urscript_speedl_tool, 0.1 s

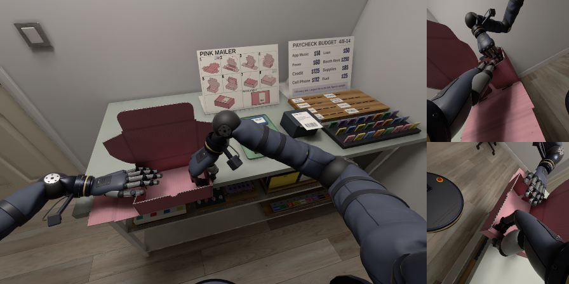R -17 492 317, 23 97 6, -94 24 -26, 4, tips 15 38 122, 22 57 123, 6 57 123, -10 43 56, -22 41 51. L -245 530 280, 50 87 6, -83 49 -27, 28, tips 51 -105 74, 27 -143 97, 5 -154 102, -18 -145 97, -39 -122 86. Base. Head -12 45. Camera 1330, 0 70 71, 100 0 0

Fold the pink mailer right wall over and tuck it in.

speedl(in_tool([0.001, -0.016, -0.010, -0.52, -0.01, 0.00]), a=5) # right
rq_move(255) # right
set_thumb([0.000, 0.000, 0.000]) # right
set_index([-0.002, -0.022, -0.006]) # right
set_middle([0.000, -0.016, -0.003]) # right
set_ring([0.000, 0.000, 0.000]) # right
set_little([0.000, 0.000, 0.000]) # right
speedl(in_tool([0.000, 0.000, 0.000, 0.00, 0.00, 0.00]), a=5) # left
rq_move(169) # left
set_thumb([0.000, 0.000, 0.000]) # left
set_index([0.000, 0.000, 0.000]) # left
set_middle([0.000, 0.000, 0.000]) # left
set_ring([0.000, 0.000, 0.000]) # left
set_little([0.000, 0.000, 0.000]) # left
set_base([0.000, 0.000, 0.00])
set_head([0.00, 0.00])
